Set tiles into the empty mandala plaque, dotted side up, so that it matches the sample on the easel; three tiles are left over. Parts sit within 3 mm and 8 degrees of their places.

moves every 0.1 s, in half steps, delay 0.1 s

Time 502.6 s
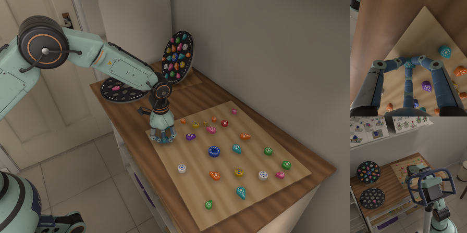C540 R484670419500600500582500557015t500485646i514507645m487508646e422553391

R500492500
R500490500t500515492i481490488m519488487
R500486500
R499480502
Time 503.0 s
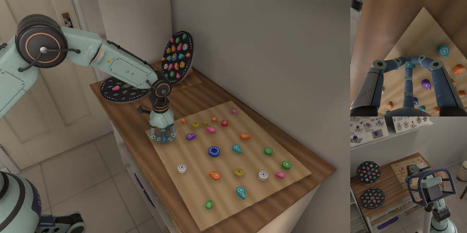C540 R484668419500600500582500557015t500485646i514507645m487508646e422552390

R493472508
R483470518
R464478539500502500500
R446488563
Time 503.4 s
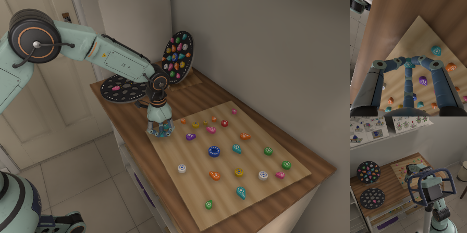C540 R481663422500600500582500557015t500485646i514507645m487508646e419549390

R428496583500502500500
R417498598500502500500
R411500601500502500500
R412500598500502500500t500517491i479489487m520487486
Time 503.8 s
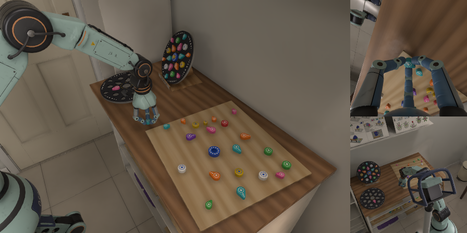C540 R462662444500600500583500556015t500485646i513507645m487508646e409545400

R414500598t500519489i477487484m523486483
R414500598501504503500t500518490i478488486m522486485
R411500601t500515491i481490488m519488487
R412500602502502501500t500518490i478488485m522486485
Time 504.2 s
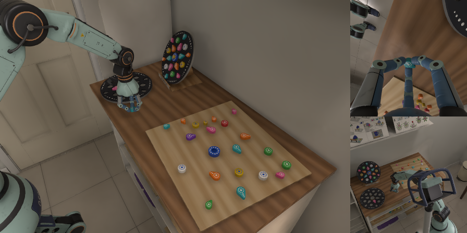C540 R444662465500600499584501554015t500485646i513507645m487508646e401547410

R411500604502502501500t500517491i479488487m521487486
R413500600502502501500t500518490i478488485m522486485
R412500602502502501500t500517491i479488487m521487486
R413500600t500518490i478488485m522486484
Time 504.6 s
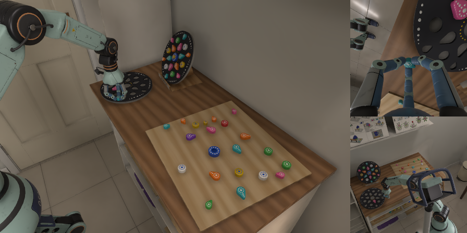C540 R427662485500600500585500553015t500485645i513507645m487508646e395550418

R416502595500504500500
R423504587t500517491i479488487m521487486
R442510566502502501500
R465514542t500520489i476487484m524485483
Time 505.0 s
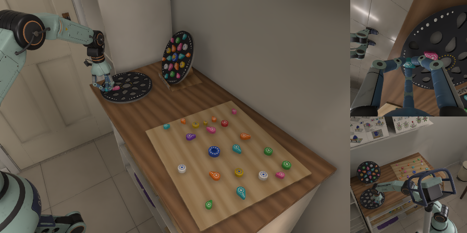C540 R409662505500600499586501551015t500485645i513507645m487508646e386559430

R484516521t500522487i473485481m527484480
R493514508t500517491i479488487m521487486
R499508502
Rm520487486
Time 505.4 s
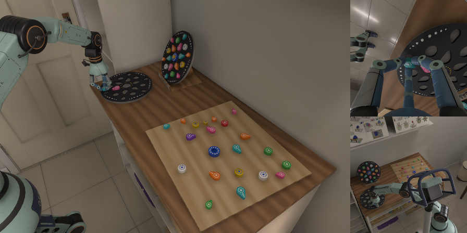C540 R405666509499600500586501550015t500485645i513507645m487508646e384564434

hold
hold
hold
R500506500
R500512500502502501500
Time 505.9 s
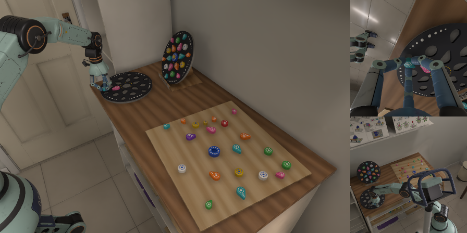C540 R406666509499600500586501550015t500485645i513507645m487508646e384564434

R500516500
R501514498
R500512500
R500510500
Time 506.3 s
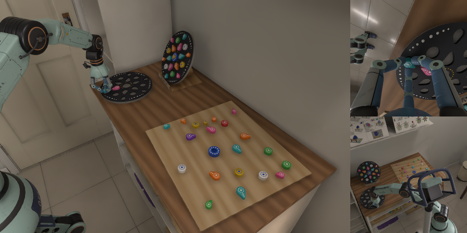C540 R406669509499600501587501550015t500485645i513507645m487508646e384565434

R500508500
R500504500
R500502500
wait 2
Rt500509496i489494494m511493494
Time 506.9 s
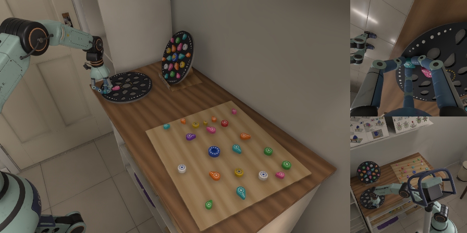C540 R406670509499600501587500550015t500485645i513507645m487508646e384566435

Rt500500499i499500500m501500500
Rt500498500i502501500m498501500
Rt500496500i503502500m496502500
Rt500497500i503502500
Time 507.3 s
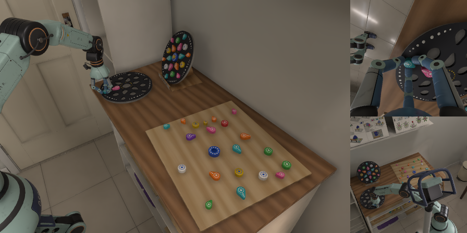C540 R406670509499600501587500550019t500482646i515508646m485509646e384566435

hold
hold
Rm498501501
R500496500i502502500m497502501
R500484500
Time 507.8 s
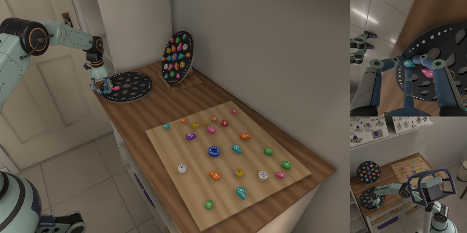C540 R406670509499600501587501550023t500480646i517509646m483510645e384566435

R504470498500502500500t500499500i502501500
R514456492500504500500t500498500
R536452477500512500500t500498501i501501501
R561454457498522499500t500498501i501501501
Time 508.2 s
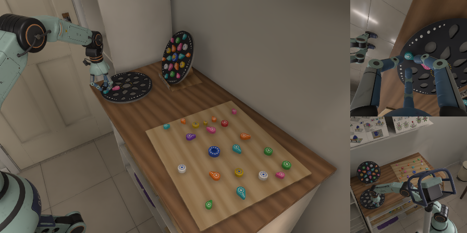C540 R409662507499600501589500546028t500478646i519511646m481511646e386561431

R586464441498530499500m499501501
R602480429500534500500m499501500
R610492424500536500500
R613498422498538499500
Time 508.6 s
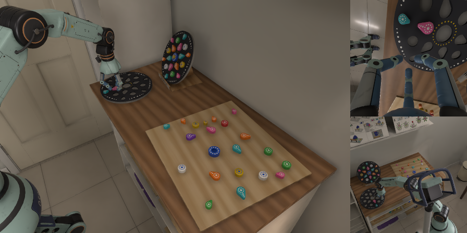C540 R427657494499600501597500526030t500477647i520511647m480512647e392556424

R611500425498538499500
R612502424498540499500
R603500428498536499500
R588500437498530499500
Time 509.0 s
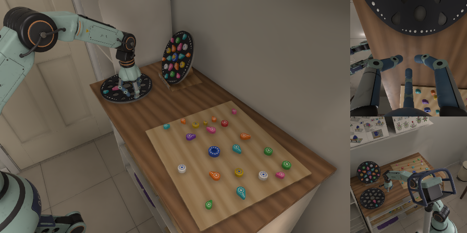C540 R452656478500600501600500497030t500477647i520511647m480512646e403554416

R564500456498522499500
R537500475498514499500
R515500490
hold
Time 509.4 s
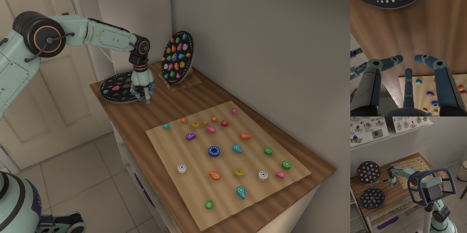C540 R463656469500600500599500483030t500477647i520511647m480512646e409556412

hold
R500500500
hold
B501499500
B505495499
B510490499
B515484498
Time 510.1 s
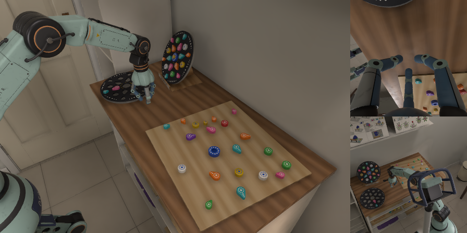C540 R464656469500600500599500483030t500477647i520511647m480512646e411556412

B520479498
R503500499 B524475497
B528471497
B530468496
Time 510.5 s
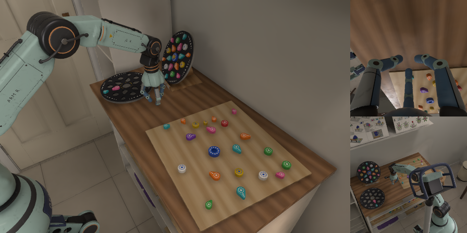C540 R477656466500600500598500482030t500477647i520511647m480512646e423556409

B532465496
B534464496
B535463496
B535464495
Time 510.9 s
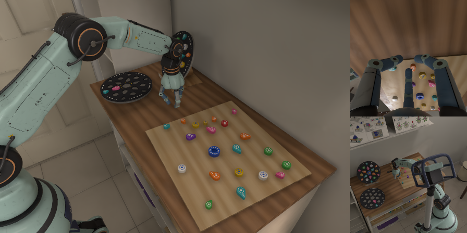C540 R498656459500600500598500481030t500477647i520511647m480512646e443556403

B533466495
B531467496
B528470497
B526472497
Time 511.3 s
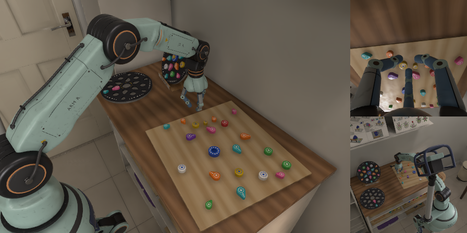C540 R522656452500600500598500480030t500477647i520511647m480512646e468556396

B522477497
B518481498
B513487499
B508492499
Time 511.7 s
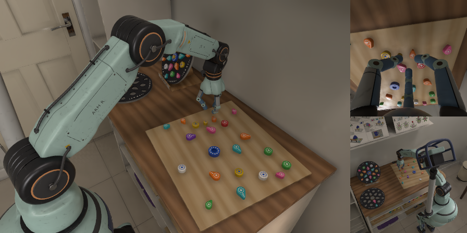C540 R536656448500600500598500479030t500477647i520511647m480512646e480556393

hold
hold
R497512501
R498526499
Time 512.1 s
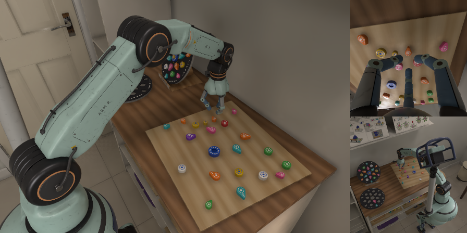C540 R538656447500600500598500479030t500477647i520511647m480512646e481556392

R498534499
R497536501
R497528501
R498520499
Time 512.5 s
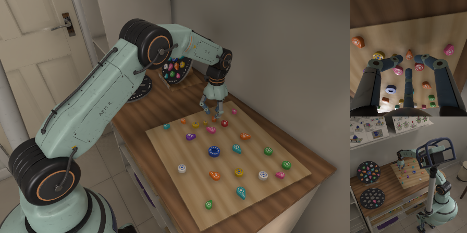C540 R537663447500600499598500479030t500477647i520511647m480512646e482559394

R498510499
R500504500
hold
hold
hold
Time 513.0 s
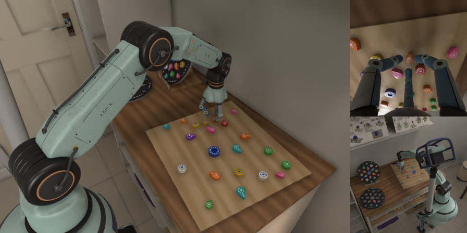C540 R537666447500600500598500479030t500477647i520511647m480512646e482560394

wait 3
R503500499
hold
R500500500500502500500
hold
R500500500
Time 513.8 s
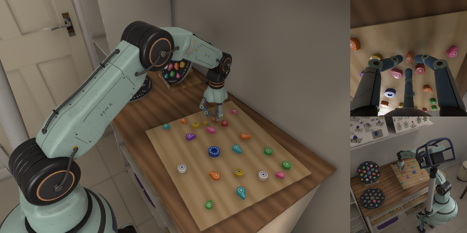C540 R537666447500600500598500478030t500477647i520511647m480512646e483560394

R503508499
R504516500
R504518500
R503516499
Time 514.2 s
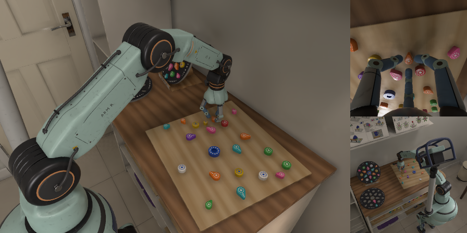C540 R538668447500600500598500478030t500477647i520511647m480512646e483562395

R502512501
R500508500
hold
R500500500
